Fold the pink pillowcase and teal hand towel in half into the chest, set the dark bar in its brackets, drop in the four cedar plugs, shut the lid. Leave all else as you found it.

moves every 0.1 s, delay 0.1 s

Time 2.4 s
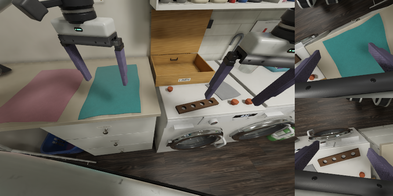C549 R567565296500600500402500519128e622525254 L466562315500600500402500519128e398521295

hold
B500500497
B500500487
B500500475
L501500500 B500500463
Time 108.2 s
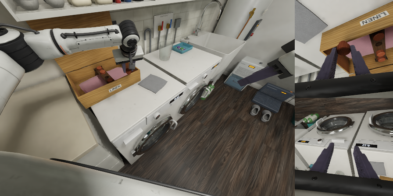C549 R595563319509586549410529466052e631514224 L470590376480585549408500462035e417532307

L449504511500499500500e469500486
L450506511500498500500e472504486
L453509511e476506487
L459511510501499501500e480505488
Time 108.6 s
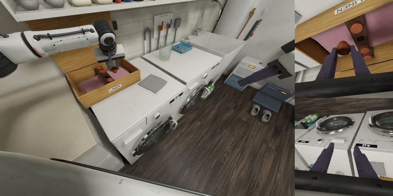C549 R595563319509586549410529466052e631514224 L447591381480585548408501460035e403534301

L468510507501499501500
L480507504500499500500
L489504502
hold
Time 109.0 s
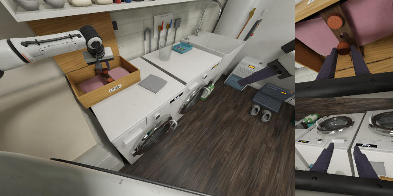C549 R595563319509586549410529466052e631514224 L433596385479585548409500459035e396536297

hold
hold
L501505500
L501510500
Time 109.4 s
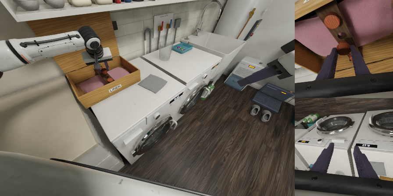C549 R595563319509586549410529466052e631514224 L432596385479585549409500459035e396536296

L501514499
L501516499
L501515499
L500512500
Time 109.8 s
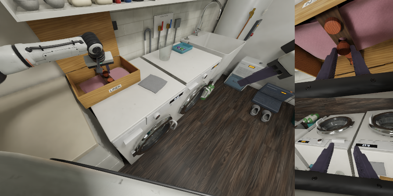C549 R595563319509586549410529466052e631514224 L432602384478585548409500459035e396539297

L500509500
L500507500
hold
hold
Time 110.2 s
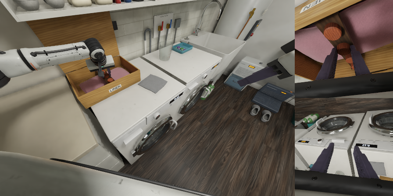C549 R595563319509586549410529466052e631514224 L432606385478585549409500459035e396540297

hold
L500500500500500500517
hold
hold
hold
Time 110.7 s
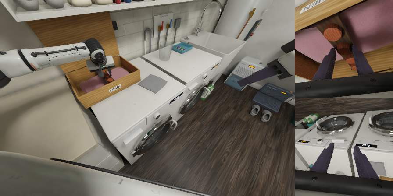C549 R595563319509586549410529466052e631514224 L432606385478585549409500459051e396540297

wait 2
L500498500
L500494500
L500488500
L499481500501501500500
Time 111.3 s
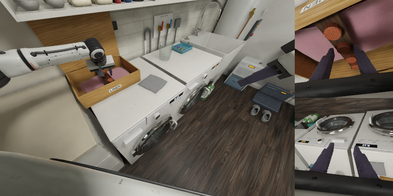C549 R595563319509586549410529466052e631514224 L433605384479585549409500459052e396540297

L499475500504503500494e492490494
L499472500506505500500e488489490
L499472501509507500489
L498473501511509500500
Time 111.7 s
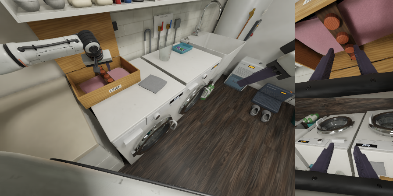C549 R595564319509586549410529466052e631514224 L432595385481582554407503463052e393536294

L498473502513510500483
L498473501514511499500
L498473501514511499495
L498473501514511500500
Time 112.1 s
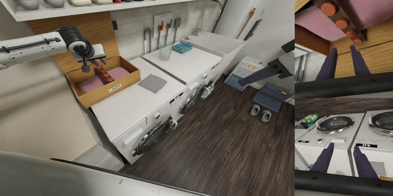C549 R595563319509586549410529466052e631514224 L431583385491570571403509478035e383536285

L499473500514511500495
L499473500514511499500
L499473500514511499494
L499473499514512500500
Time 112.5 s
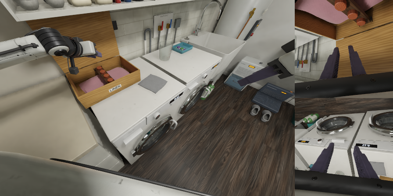C549 R595563319509586549410529466052e631514224 L431570385504553585401512497025e375538274

L499473499514512500495
L499473498514511500500
L499473498514511499495
L499472498514511499500
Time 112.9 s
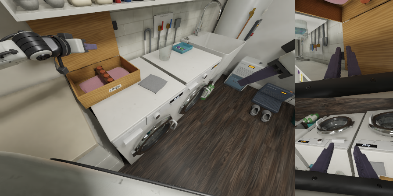C549 R595563319509586549410529466052e631514224 L430558384520534592402510517014e370539264

L498472498514511500500
L499472498514511500500
L499474497513511499493
L499478497511510499500
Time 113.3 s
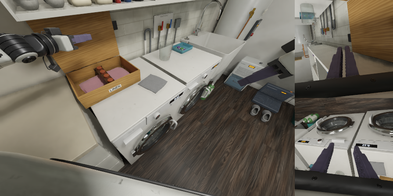C549 R595563319509586549410529466052e631514224 L430546383536514592407505535007e367540257

L499482497509507500500
L500487498506505500500
L500493499504503500500
hold
